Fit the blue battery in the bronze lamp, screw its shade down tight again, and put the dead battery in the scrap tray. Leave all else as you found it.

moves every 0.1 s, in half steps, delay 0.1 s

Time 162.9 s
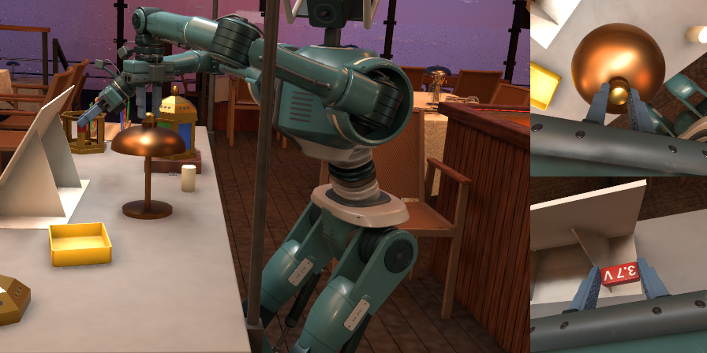C514 R380574679427567485480500598051e465531747 L433558624500600500579500561027e484511570

L498504499502594501500
L498506499500598500500
L498506499500600500500
L498506499500600500500
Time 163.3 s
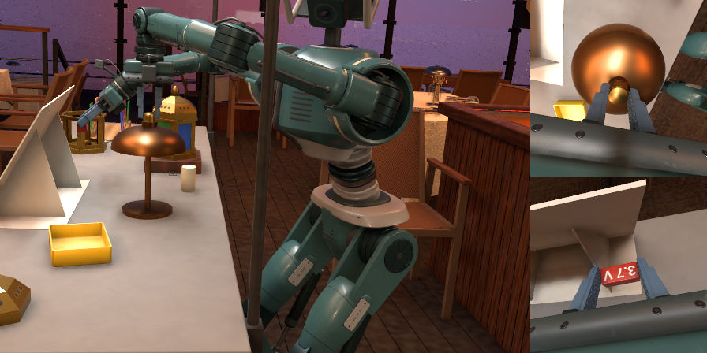C514 R380574679427567485480500598051e465531747 L434558624500600500600500496027e483514570

L498506499502600501500
L497506498502598501500
L496506500500600500500
L497506501500600500500
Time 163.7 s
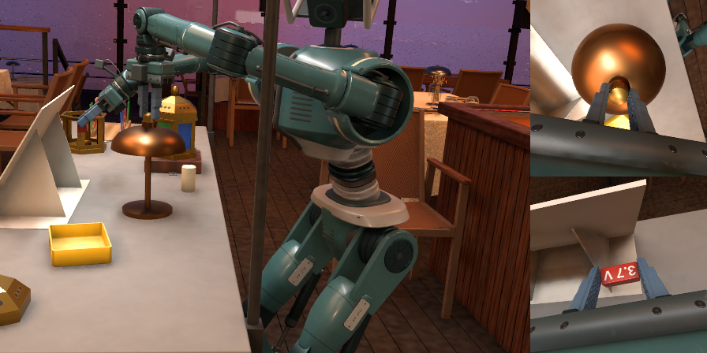C514 R380574679427567485480500598051e465531747 L434558624500600500571500429027e483516569

L497506501502598501500
L497506501503592499500
L500506500501560498500
L502506501
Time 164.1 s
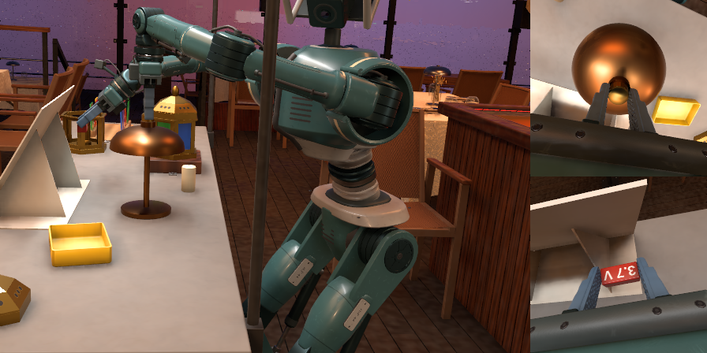C514 R380574678427567485480500598051e465531746 L433558624500600500511500401027e482518569

hold
hold
L502506501500502500517
hold
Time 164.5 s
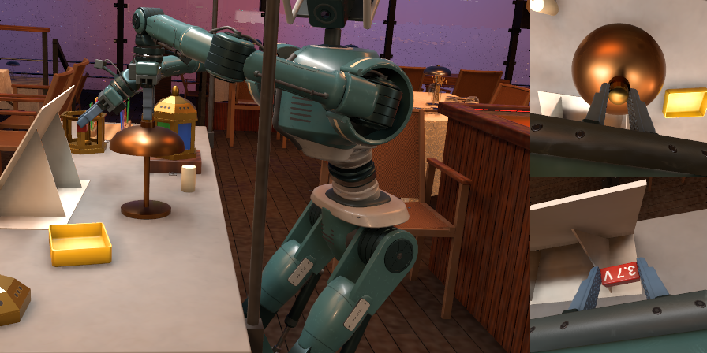C514 R380574679427567485480500598051e465531747 L433558624500600500507500400029e482518569

hold
hold
hold
hold
R502498489 L501488498
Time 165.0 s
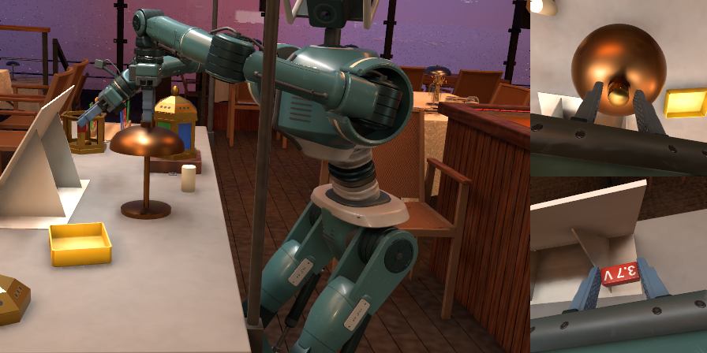C514 R380574679427567485480500598051e465531747 L433559624500600500506500400044e482518569

R505496473 L503466495
R509492447 L519456481504492493500
R511488422 L544464459510480485500e516478444
R512486404 L562474442513474480500e526478417
